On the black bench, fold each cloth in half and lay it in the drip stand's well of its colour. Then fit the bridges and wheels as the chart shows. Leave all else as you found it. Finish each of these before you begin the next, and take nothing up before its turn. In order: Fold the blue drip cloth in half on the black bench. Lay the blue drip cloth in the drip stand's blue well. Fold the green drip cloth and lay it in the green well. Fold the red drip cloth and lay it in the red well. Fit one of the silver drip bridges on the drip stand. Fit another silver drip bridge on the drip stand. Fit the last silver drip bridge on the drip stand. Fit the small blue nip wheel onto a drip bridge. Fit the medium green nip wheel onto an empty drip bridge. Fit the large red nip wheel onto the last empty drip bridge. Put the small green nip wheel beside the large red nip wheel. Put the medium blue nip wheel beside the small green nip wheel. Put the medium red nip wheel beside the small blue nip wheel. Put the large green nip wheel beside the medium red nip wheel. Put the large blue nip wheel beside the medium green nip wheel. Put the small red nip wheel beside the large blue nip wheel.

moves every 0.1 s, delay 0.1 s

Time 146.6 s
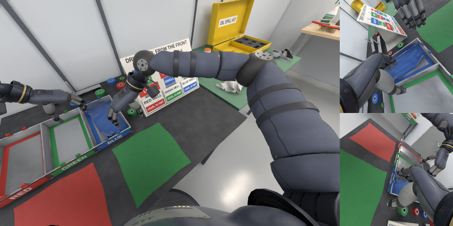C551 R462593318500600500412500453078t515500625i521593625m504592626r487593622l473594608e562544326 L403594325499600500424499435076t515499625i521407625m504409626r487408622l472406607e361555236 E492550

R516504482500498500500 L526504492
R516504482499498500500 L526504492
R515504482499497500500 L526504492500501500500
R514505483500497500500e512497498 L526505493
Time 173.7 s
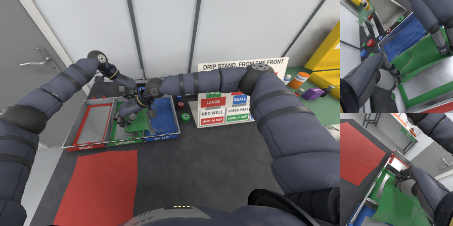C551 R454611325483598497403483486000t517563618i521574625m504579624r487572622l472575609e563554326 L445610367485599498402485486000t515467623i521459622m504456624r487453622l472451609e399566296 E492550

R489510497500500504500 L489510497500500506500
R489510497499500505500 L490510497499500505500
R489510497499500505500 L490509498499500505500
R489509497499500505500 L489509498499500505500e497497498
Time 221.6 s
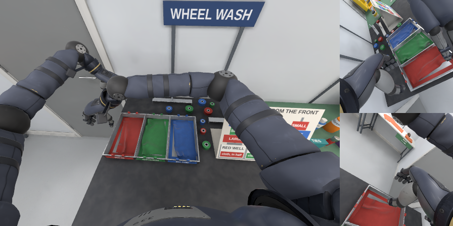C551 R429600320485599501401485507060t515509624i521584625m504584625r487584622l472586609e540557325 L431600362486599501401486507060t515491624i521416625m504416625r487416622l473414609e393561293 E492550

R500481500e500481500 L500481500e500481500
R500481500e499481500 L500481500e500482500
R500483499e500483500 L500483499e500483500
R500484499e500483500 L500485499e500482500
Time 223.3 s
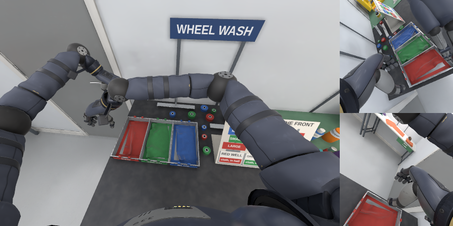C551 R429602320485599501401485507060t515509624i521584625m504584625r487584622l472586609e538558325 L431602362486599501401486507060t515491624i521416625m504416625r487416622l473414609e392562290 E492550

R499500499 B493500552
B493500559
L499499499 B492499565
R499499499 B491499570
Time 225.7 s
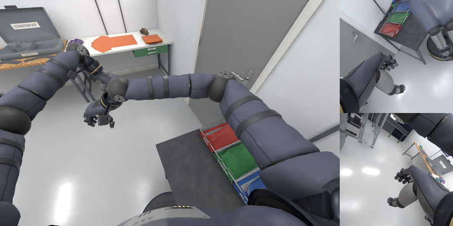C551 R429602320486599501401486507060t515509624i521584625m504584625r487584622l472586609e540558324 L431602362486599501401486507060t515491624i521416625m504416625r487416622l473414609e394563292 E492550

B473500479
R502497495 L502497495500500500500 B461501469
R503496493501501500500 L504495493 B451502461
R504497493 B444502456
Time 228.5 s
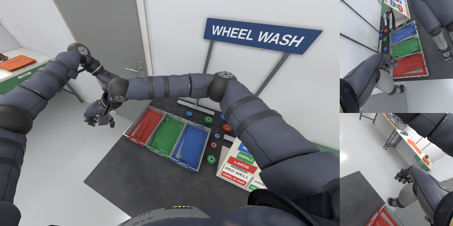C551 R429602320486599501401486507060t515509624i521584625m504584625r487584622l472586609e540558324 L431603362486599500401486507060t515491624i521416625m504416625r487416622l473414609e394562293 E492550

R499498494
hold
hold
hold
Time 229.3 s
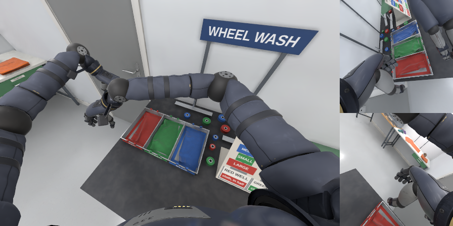C551 R432603321486599502402486511055t515512624i521581625m504582625r487582622l472583609e544558325 L429603363487599501401487506060t515491624i521416625m504416625r487416622l473414609e393563292 E492550

R537505513499515499500t500502500i500497500m500497500l500498500 L473501507499495497500
R540507516499516499500t500504500i500495500m500495500r500495500l500495500 L472502508499495497500
R540508517499516499500t500504500r500495500 L472503508499495497500
R539507517499516499500i500495500m500495500l500496500e532502498 L473504506499495497500
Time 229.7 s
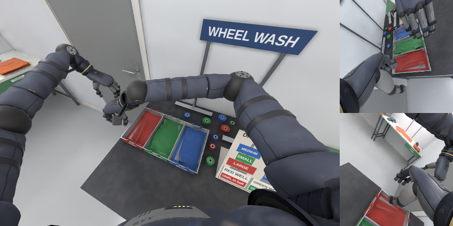C551 R448605327488599504406487532046t515516624i521576625m504577625r487576622l472578609e559559326 L417603366491600498400491499060t515491624i521416625m504416625r487416622l473414609e394562293 E492550

R538507517499516499500t500504500e532500497 L474504504499495497500
R538507518500515499500t500502500m500499500 L476504502499495497500
R538508519500515498500t500510498i500495499m500497499 L478505501499495497500
R536508520499516498500t500501500i500499500m500499500 L481505501499495498500
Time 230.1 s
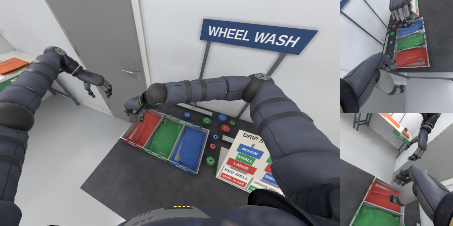C551 R465608335490599506417488554038t516520624i521573625m504573625r487573622l472575609e573560324 L406605368497600496400497491060t515491624i521416625m504416625r487416622l473414609e396561295 E492550

R535508521499516499500t500508499i500495499m500497499 L482506500499495498500
R534509521499516499500t499497501i500502500m500501500 L483506497499495497500
R534509521500516499500i500502500e520501493 L486506495499495497500
R533508523500516499500i500503501m500501501 L488506494499495497500
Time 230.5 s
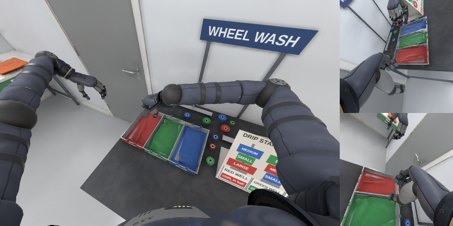C551 R480612344493600506432490573031t515525624i521570625m504572625r487573622l472575609e583562320 L399608367502600494401501484060t515491624i521416625m504416625r487416622l473414609e396561295 E492550

R532509524500516499500 L490507492499495497500
R531510525500515499500t500499500 L493507491499494497500
R531509526500515499500 L495508490499494496500
R531509527500515500500 L495509487499494496500
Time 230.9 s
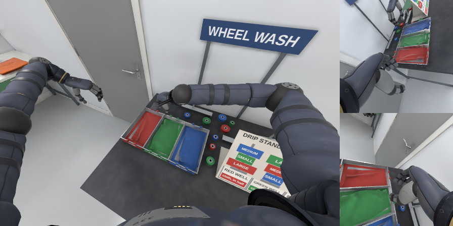C551 R495616355495600508451491587036t515522624i521572626m504572626r487573622l472575609e590564317 L395611364507600493403505475060t515491624i521416625m504416625r487416622l473414609e390565290 E492550

R531509528501515500500e511502494 L496510486499494496500e480510478
R532509529501515500500e509501495 L496510485499494496500
R532509530501515500500e506502496 L497511484499494496500
R531510530501515500500e506504496 L498512483499494496500
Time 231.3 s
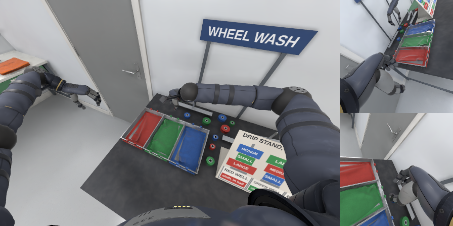C551 R509620368497600509472490596036t515521624i521572626m504572626r487573622l472575609e595566315 L394615357514599493406510467060t515491624i521416625m504416625r487416622l473414609e382570280 E492550

R530510531501515500500e502504498 L499513482499494496500
R530511531500515500500e500505499 L499514481499494495500
R529511530501515500500e498505500 L500514481498494495500
R528513530501515499500e496505501 L501514482498494496500
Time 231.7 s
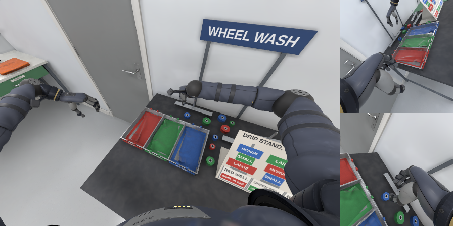C551 R522625382499600510495490599036t515521624i521572626m504572626r487573622l472575609e595568314 L394621349521598492411516458060t515491624i521416625m504416625r487416622l473414609e375575269 E492550

R528514530501515499500e494505502 L501514482499494496500
R526514529501515500500 L502515481499494496500
R525515528501515500500 L503515481499494496500
R523516527501515500500 L504515482499494496500
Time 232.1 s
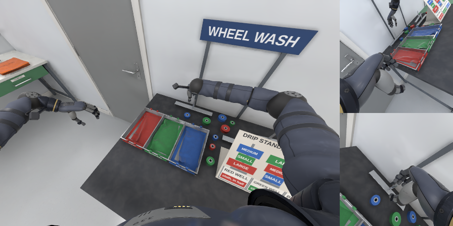C551 R534631395502599511518489598036t515521624i521572626m504572626r487573622l472575609e591570316 L395627341527596493416520450060t515491624i521416625m504416625r487416622l473414609e371578258 E492550

R521518526501514500500 L505515483499494496500
R518520522501509500500 L507514485499494496500
R515520518 L508512486499494496500
R510518512 L508509489499496497500
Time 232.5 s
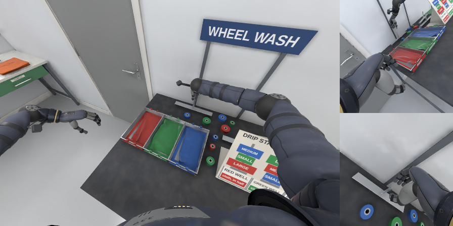C551 R543639405504599511534489593036t515521624i521572626m504572626r487573622l472575609e585575317 L398634334533594494422524442060t515491624i521416625m504416625r487416622l473414609e368579248 E492550

R506513508 L506506492499498498500
R504507504 L504503496
L501501498500499500500
hold
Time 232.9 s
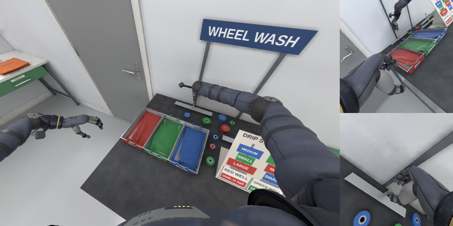C551 R546644408504599511533488594036t515521624i521572626m504572626r487573622l472575609e583577317 L400636332536593494425525439060t515491624i521416625m504416625r487416622l473414609e368579246 E492550

hold
hold
hold
R499503499
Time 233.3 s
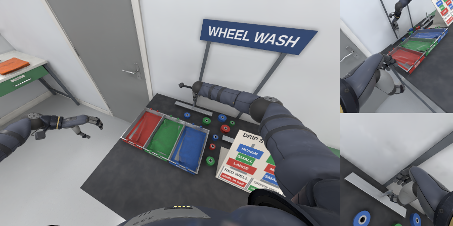C551 R546644408504599511533488593036t515521624i521572626m504572626r487573622l472575609e583577317 L400636331535593495425525439060t515491624i521416625m504416625r487416622l473414609e368579246 E492550

R499506498
R499510497500500499500e497503500
R499512497e497504499
R499514497e496505500
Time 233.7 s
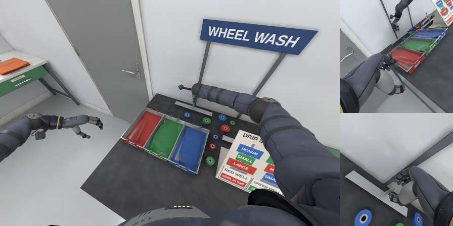C551 R545648407504599511533488594036t515521624i521572626m504572626r487573622l472575609e582578317 L400636331535593495425525439060t515491624i521416625m504416625r487416622l473414609e368579246 E492550

R500515499
R501513500
R500511500
R500508500
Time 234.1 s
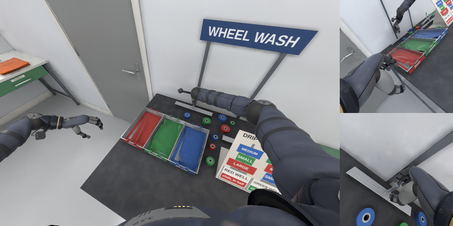C551 R545654407505599511533488593036t515521624i521572626m504572626r487573622l472575609e580581317 L400636331535593494425525439060t515491624i521416625m504416625r487416622l473414609e368579246 E492550

R500505500
R501503500
hold
R500500499
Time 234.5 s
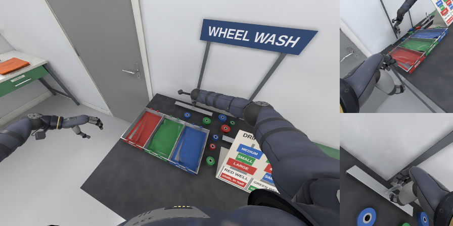C551 R545656407504599511533488593036t515521624i521572626m504572626r487573622l472575609e579582317 L400636331535593495425525439060t515491624i521416625m504416625r487416622l473414609e368579246 E492550

hold
Rt500504500i500495500m500495500r500495500l500496500
Rt500505500i500494500r500494500l500495500
Ri500494500m500494500l500495500
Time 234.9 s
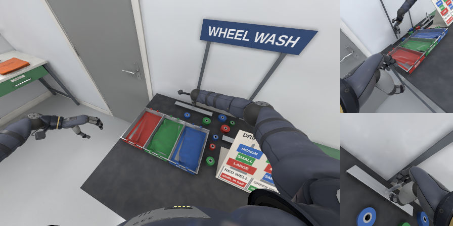C551 R545656407505599511533488593029t515524624i521569626m504569626r487570622l472572609e579582317 L400636331535593494425525439060t515491624i521416625m504416625r487416622l473414609e368579246 E492550

Rt500504500i500494500m500494500r500494500l500495500
Rt500503500i500494500m500494500r500494500l500495500
Rt500504500i500494500m500494500r500494500l500495500
Rt500504500i500494500m500494500r500494500l501494500
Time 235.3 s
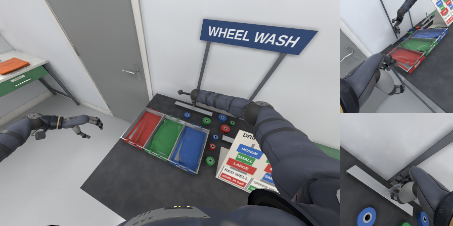C551 R545656407505599511533488593020t515528624i521562626m504563626r487564622l472567609e579582317 L400636331535593494425525439060t515491624i521416625m504416625r487416622l473414609e368579246 E492550

Rt500504500i500494500m500494500r500494500l501494500
Rt500504500i500494499m500494499r500494500l500494500
Rt500504500i500493499m500494499r500494500l500495500
R500500500t500504500i500499500m500494500r500494500l500495500
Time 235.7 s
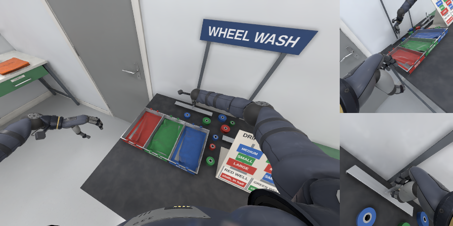C551 R545656407505599511533488593007t515533624i521555625m504555625r487556622l472559609e579582317 L400636331535593494425525439060t515491624i521416625m504416625r487416622l473414609e368579246 E492550

Rt500502500l500494500
Rt501510497i499495498m500499499r500496499l500494500
Rt502518493i499489495m500497496
Rt502523491i499486494m501495496
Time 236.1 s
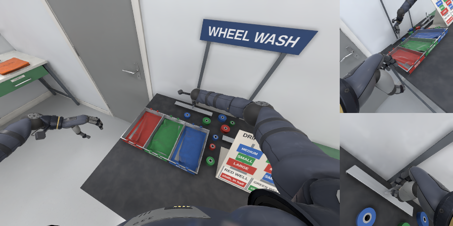C551 R545656407504599511533488593004t515536624i521554625m504554625r487550621l472553609e579582317 L400636331535593495425525439060t515491624i521416625m504416625r487416622l473414609e368579246 E492550

Rt502520491
Rt502520493i499486495m501492497r500498500l500498500
Rm500491496
Rt502519492i499486494
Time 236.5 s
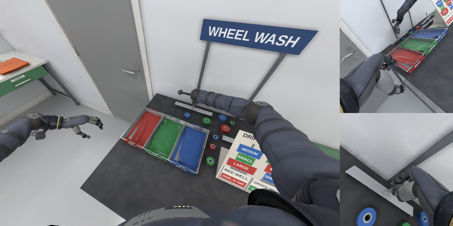C551 R545656407504599511533488593002t515537624i521553626m504555626r487549621l472551609e579582317 L400636331535593494425525439060t515491624i521416625m504416625r487416622l473414609e368579246 E492550

Rt502521491
hold
Rt503522491i498487495m502488494r500499500l500499500
Rm502486494
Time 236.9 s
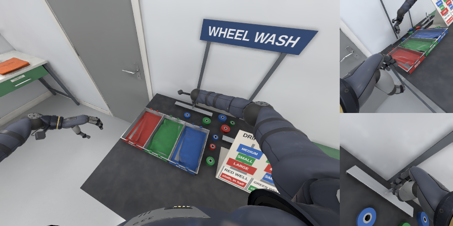C551 R545656407505599511533488594000t514540623i521547623m503556626r487548621l472550609e579582317 L400636331535593494425525439060t515491624i521416625m504416625r487416622l473414609e368579246 E492550

Rt504521491i499493497m502484492
hold
R500498500
R500495500t503519493i498495498
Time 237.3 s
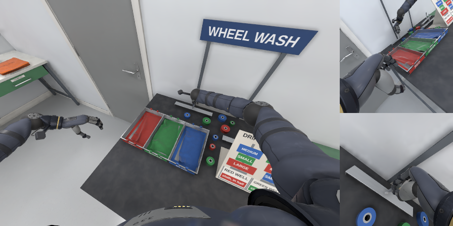C551 R545656407505599511533488593000t515539623i522547623m505557627r487547621l472549609e579582317 L400636331535593494425525439060t515491624i521416625m504416625r487416622l473414609e368579246 E492550

R500491499
R500487499i498496498m499486493
R499485498t505522490i499494497
R498483498t507524489m500480489
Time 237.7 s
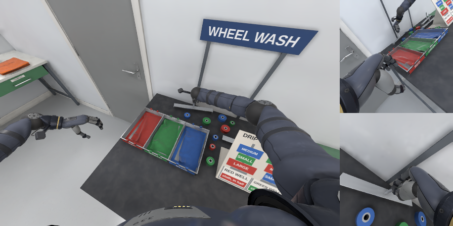C551 R545651406505599511533488593000t513540623i520545623m502558627r487547621l472549609e581580317 L400636331535593494425525439060t515491624i521416625m504416625r487416622l473414609e368579246 E492550

R498484498t507524489i499490495
R498487497t505527486m502486493
R498490497
R498492498m499484492
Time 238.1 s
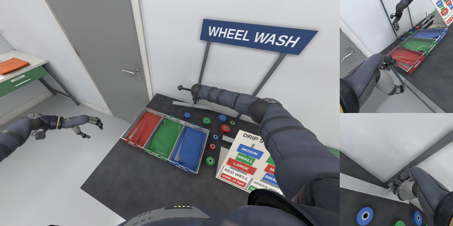C551 R544646405505599511533488593000t512543622i522545623m504558628r487547621l472549609e584578317 L400636331535593494425525439060t515491624i521416625m504416625r487416622l473414609e368579246 E492550

R499495499t507526487i498489495m501484493e501495501
Rt507519490i498489495r500504500l500504500e500496501
hold
Rt508520489i499488494m500488494
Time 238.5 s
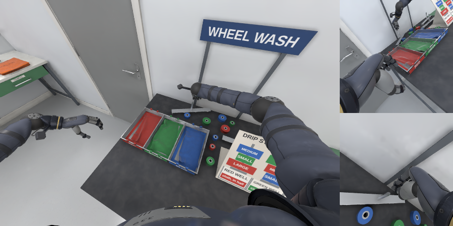C551 R544645405505599511533488593000t511548620i520545623m504553626r487550621l472552609e584576317 L400636331535593495425525439060t515491624i521416625m504416625r487416622l473414609e368579246 E492550

hold
Rt508521489m501488494
R499499498499499500500 B500500500
R497497492497494501500t506516492i498493496m502490495
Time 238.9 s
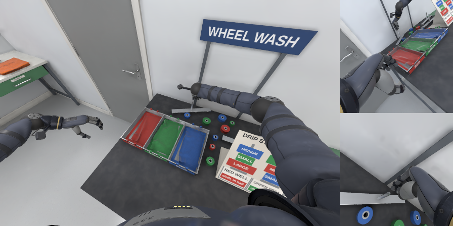C551 R544645405504599511533488594000t512549620i522543623m503553626r487551621l472553609e584576317 L400636331535593494425525439060t515491624i521416625m504416625r487416622l473414609e368579246 E492550

R497495488496492502500t504509497i499497499m501492497
R498497491497495502500t503500500i500501501m501495498
Rt502493502i501505502m501497499
Rt502494501
